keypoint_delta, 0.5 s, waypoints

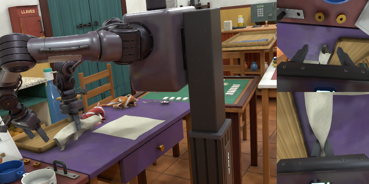R -326 473 1376, 11 99 -8, 80 -14 -58, 10. L -441 436 1200, 27 88 38, -81 -1 58, 80. Base. Camera 1341, -3 24 97, 99 11 0

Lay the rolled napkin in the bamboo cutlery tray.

R435502547492500504484504510 L500500500
